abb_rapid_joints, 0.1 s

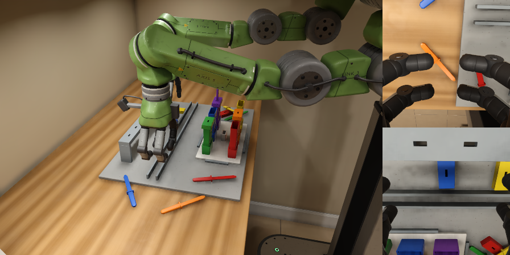R joints -13 21 55 18 140 118 -119, 609 -79 98, -1 -1 -100, 3 -100 1, 120, tips 18 -68 147, 18 68 147, -18 68 147, -18 -68 147. L joints 13 -10 81 37 127 138 -156, 513 298 139, 0 0 -100, -1 -100 0, 24, tips 18 20 131, 18 -20 130, -18 -20 130, -18 20 131. Torso joints 791. Base. Camera 297 865 549, 21 -85 -49, -97 -24 0
T_ROB_R: MoveAbsJ [-12.7,21.5,55.5,18.4,140.2,117.7,-118.6], vmax, fine, tool0;
T_ROB_R: g_MoveTo 120.0;
T_ROB_R: Set_thumb [18.4,-68.1,146.9];
T_ROB_R: Set_index [18.4,68.0,147.1];
T_ROB_R: Set_middle [-18.4,68.0,146.9];
T_ROB_R: Set_ring [-18.4,-68.1,147.0];
T_ROB_L: MoveAbsJ [13.1,-10.3,81.1,37.4,127.2,138.4,-156.4], vmax, fine, tool0;
T_ROB_L: g_MoveTo 23.8;
T_ROB_L: Set_thumb [18.3,19.9,130.6];
T_ROB_L: Set_index [18.4,-19.9,130.1];
T_ROB_L: Set_middle [-18.4,-20.2,130.5];
T_ROB_L: Set_ring [-18.4,20.0,130.9];
Set_torso [791.5];
Set_base [0.0,0.0,0.0];

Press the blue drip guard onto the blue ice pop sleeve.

T_ROB_R: MoveAbsJ [-12.6,21.8,50.2,20.0,143.0,112.5,-115.8], vmax, fine, tool0;
T_ROB_R: g_MoveTo 102.5;
T_ROB_R: Set_thumb [18.4,-59.1,146.8];
T_ROB_R: Set_index [18.4,57.0,147.1];
T_ROB_R: Set_middle [-18.4,57.1,146.9];
T_ROB_R: Set_ring [-18.4,-57.1,147.0];
T_ROB_L: g_MoveTo 24.0;
T_ROB_L: Set_thumb [18.3,19.5,130.7];
T_ROB_L: Set_index [18.4,-20.6,129.7];
T_ROB_L: Set_middle [-18.4,-21.0,130.4];
T_ROB_L: Set_ring [-18.4,20.6,130.3];
Set_base [0.0,-0.1,0.0];
